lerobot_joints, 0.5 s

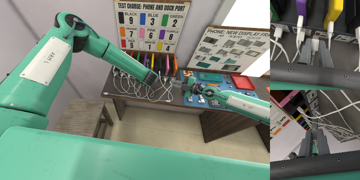R joints 60 61 -88 111 -79 6 -96, 593 -166 109, 52 77 -38, -59 0 -81, 11. L joints 97 6 -129 95 -139 60 -63, 666 -10 63, 70 0 -71, 0 -100 0, 15. Torso joints 649. Base. Camera 129 8 630, 58 8 -81, 14 -99 0
{"right_j1.pos": 60.2, "right_j2.pos": 61.3, "right_j3.pos": -87.8, "right_j4.pos": 110.6, "right_j5.pos": -78.9, "right_j6.pos": 6.0, "right_j7.pos": -95.8, "right_grip.pos": 10, "left_j1.pos": 97.1, "left_j2.pos": 6.2, "left_j3.pos": -129.5, "left_j4.pos": 94.9, "left_j5.pos": -139.2, "left_j6.pos": 59.8, "left_j7.pos": -63.3, "left_grip.pos": 13, "t1.pos": 648.6, "forward.pos": 0.0, "left.pos": 0.0, "turn_left.pos": 0.0}

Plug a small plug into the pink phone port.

{"right_j1.pos": 60.9, "right_j2.pos": 55.8, "right_j3.pos": -97.6, "right_j4.pos": 106.3, "right_j5.pos": -86.1, "right_j6.pos": -25.7, "right_j7.pos": -114.6, "right_grip.pos": 0, "left_j1.pos": 93.6, "left_j2.pos": 2.8, "left_j3.pos": -129.7, "left_j4.pos": 89.6, "left_j5.pos": -139.7, "left_j6.pos": 59.1, "left_j7.pos": -63.1, "left_grip.pos": 0, "t1.pos": 647.6, "forward.pos": 0.0, "left.pos": 0.0, "turn_left.pos": 0.0}
